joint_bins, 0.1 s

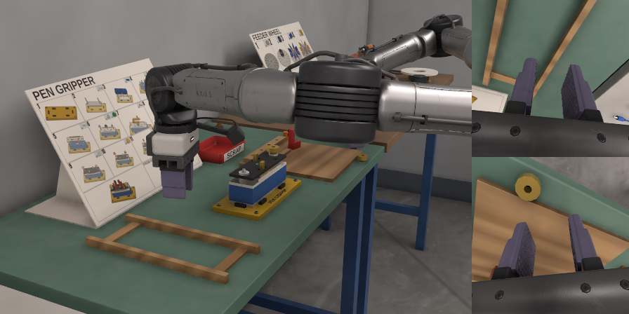R joints 108 84 -121 133 83 -79 32, 340 -378 64, 0 0 -100, -31 95 0, 39. L joints 99 28 -104 71 101 -84 39, 644 187 138, 0 0 -100, 5 100 0, 31. Torso joints 286. Base. Camera 379 1118 518, 16 -93 -32, -99 -17 0

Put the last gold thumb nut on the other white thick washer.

127 135 128 130 125 127 112 106 128 128 128 128 128 128 128 83 128 128 128 128
